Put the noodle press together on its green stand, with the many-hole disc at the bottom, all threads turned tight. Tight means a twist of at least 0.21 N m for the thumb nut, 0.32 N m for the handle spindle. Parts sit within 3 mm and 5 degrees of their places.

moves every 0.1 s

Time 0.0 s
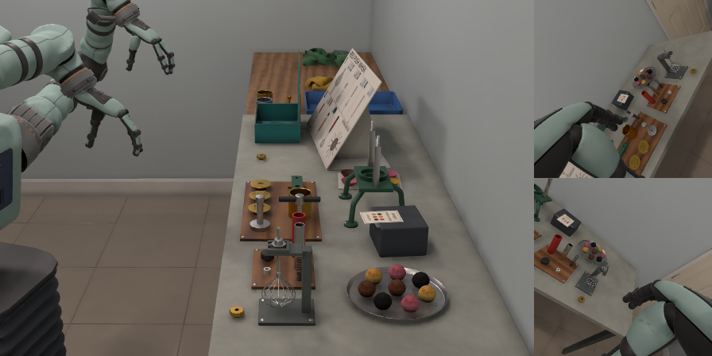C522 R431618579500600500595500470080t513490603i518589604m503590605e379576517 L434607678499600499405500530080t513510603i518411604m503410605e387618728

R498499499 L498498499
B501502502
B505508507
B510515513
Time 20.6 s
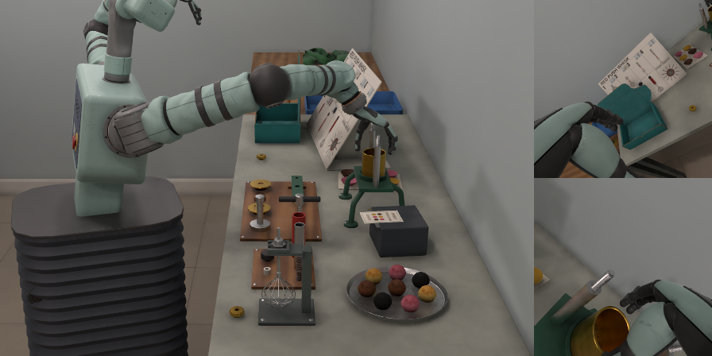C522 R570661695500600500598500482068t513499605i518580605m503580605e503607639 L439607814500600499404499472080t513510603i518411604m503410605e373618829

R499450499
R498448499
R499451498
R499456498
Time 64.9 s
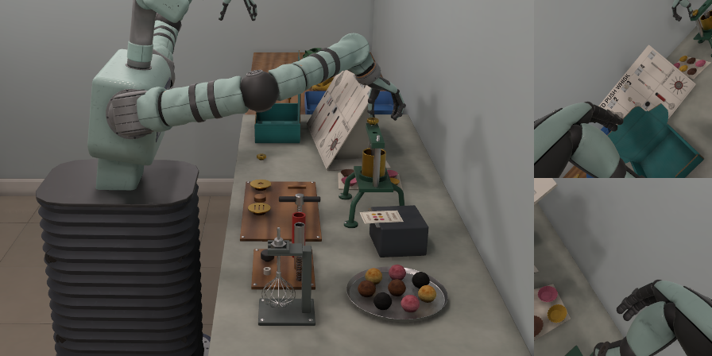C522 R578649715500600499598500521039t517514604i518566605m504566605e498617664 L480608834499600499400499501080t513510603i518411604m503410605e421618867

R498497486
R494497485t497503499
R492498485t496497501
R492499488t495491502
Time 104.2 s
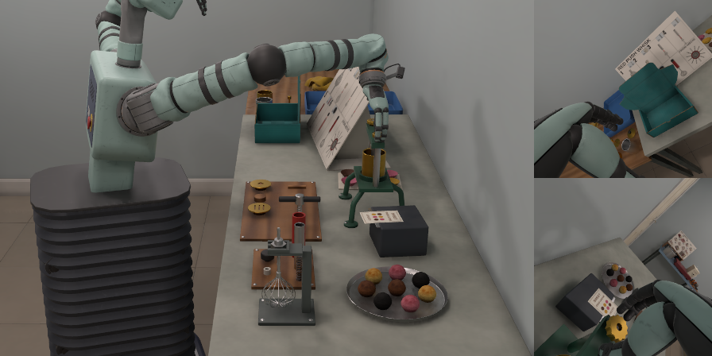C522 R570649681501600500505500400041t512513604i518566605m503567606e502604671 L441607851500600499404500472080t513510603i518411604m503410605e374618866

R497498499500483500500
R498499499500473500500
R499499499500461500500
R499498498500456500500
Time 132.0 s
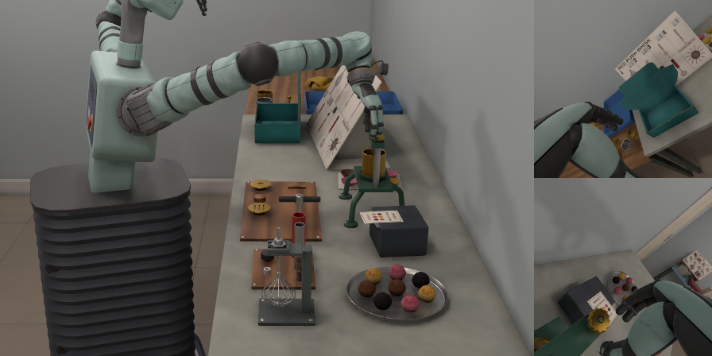C522 R563647678500600500521500402036t512515604i518564605m504564605e497600660 L441607851500600499404499472080t513510603i518411604m503410605e374618866

R459515484500506500500
R454521482500506501500
R453523482500507501500
R453525482500508501500
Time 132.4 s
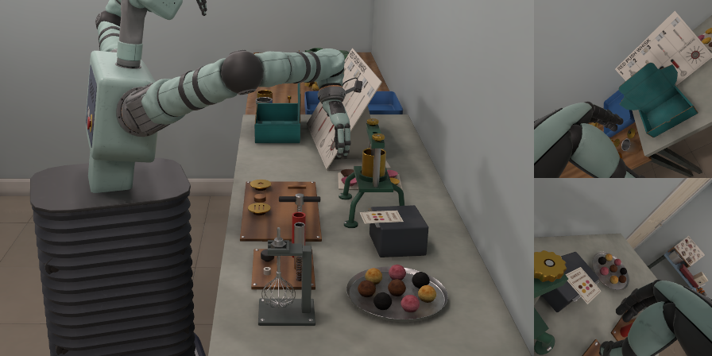C522 R544657671501600500512500401036t512515604i518564605m504564605e489601644 L441607851500600499404499472080t513510603i518411604m503410605e374618866

R454526483501507501500
R457528484501507501500
R460529485500507501500
R468526488500506501500
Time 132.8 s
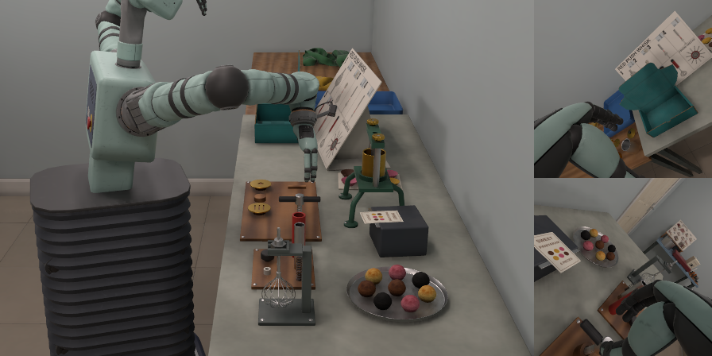C522 R526669664501600500502500400036t512515604i518564605m504564605e481606633 L441607851500600499404499472080t513510603i518411604m503410605e374618866

R479522492500504501500
R489515496500503501500
hold
hold
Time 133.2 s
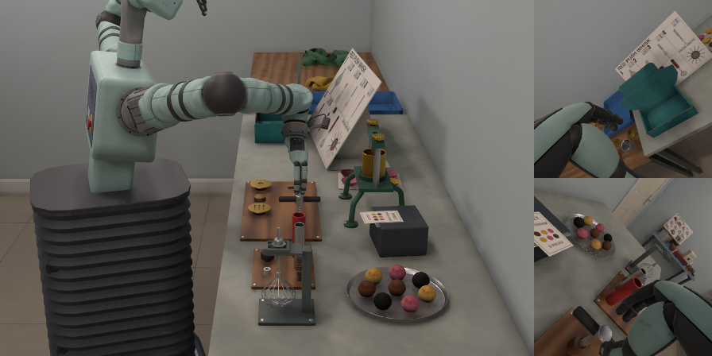C522 R522675663500600500498500400036t512515604i518564605m504564605e480609630 L441607851500600499404499472080t513510603i518411604m503410605e374618866

hold
R499499499
R499503499t500503500i500499500m500499500
R500510500t501508499i500495499m500497499
R501514500t500503500i500498500m500499500
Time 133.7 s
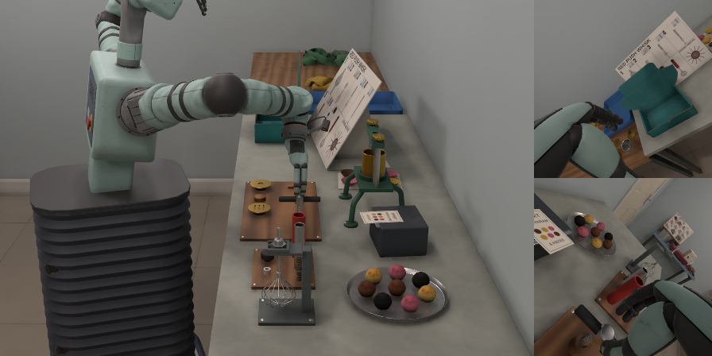C522 R522677663500600500498500400032t513518604i518562605m504563605e481609630 L441607851500600499404500472080t513510603i518411604m503410605e374618866

R500514500t500499500m500499500
R499511500
R499507499i500501500
R498503499
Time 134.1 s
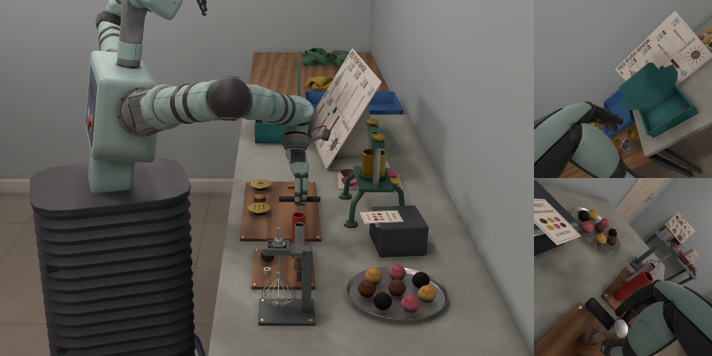C522 R522683663500600500498500400032t513517604i518562605m504562605e482611631 L441607851500600499404500472080t513510603i518411604m503410605e374618866

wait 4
R500499500
hold
R500498500
hold
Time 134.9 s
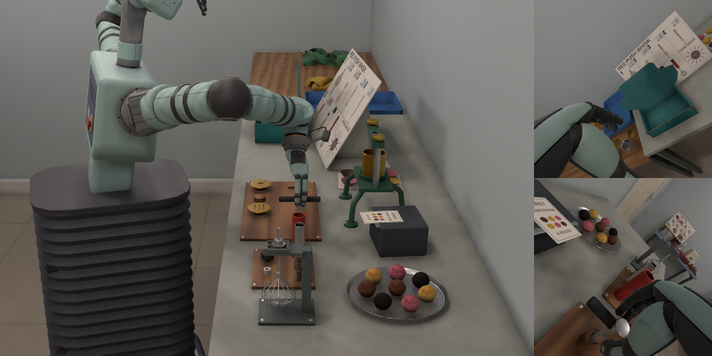C522 R522683663500600500498500400033t512517604i518562605m504562605e483612631 L441607851500600499404500472080t513510603i518411604m503410605e374618866

hold
R499499500
Rt500503500i500498500m500497500
Rt500508500i500492500m500492500
Rt500512500i500489500m500488500
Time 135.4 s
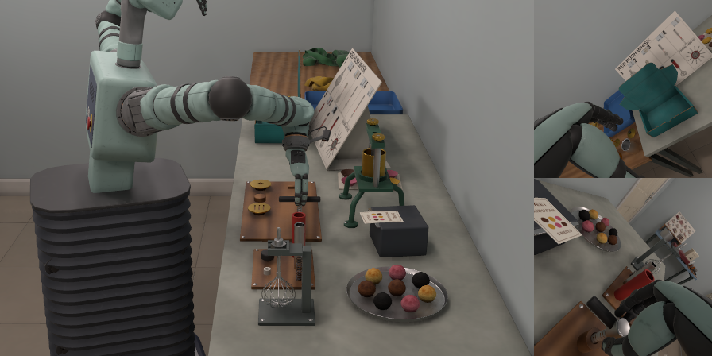C522 R522683663500600500498500400023t513521604i518558605m504557605e483612631 L441607851500600499404500472080t513510603i518411604m503410605e374618866

Rt500506500i500493500m500495500
Rt501504499i499498499m500499499
Rt501508497i499497498m500498498
R499497499
